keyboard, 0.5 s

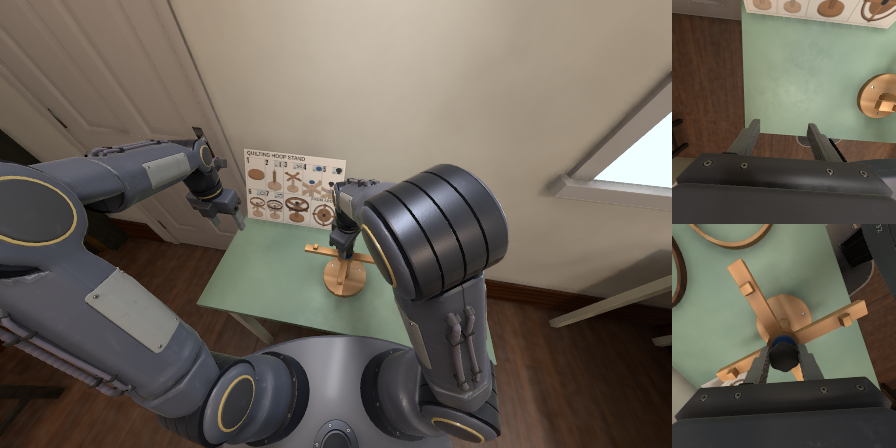R 33 574 355, 0 100 0, -57 0 -82, 39. L -306 503 397, 0 100 0, 98 -1 -18, 67. Base. Camera 764, 0 79 62, 100 0 0

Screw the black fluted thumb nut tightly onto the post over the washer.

R> e11 z12
